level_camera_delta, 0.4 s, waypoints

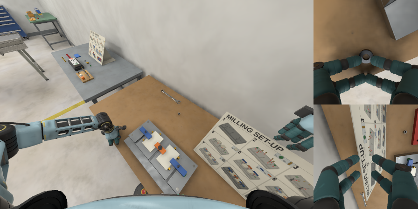R 447 350 142, 0 100 0, -82 0 -57, 22, tips 19 -19 131, 19 19 131, -19 19 131, -19 -19 131. L -268 674 276, 0 100 0, 24 0 -97, 13, tips 19 15 108, 19 -14 108, -19 -6 108, -19 6 108. Base. Head 0 50. Camera 669, 0 76 65, 100 0 0

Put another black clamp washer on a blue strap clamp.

R500500500500500500500m500500500r500500500 L503478500500500500487t500497498i500504498m500504498r500496498 B500500500
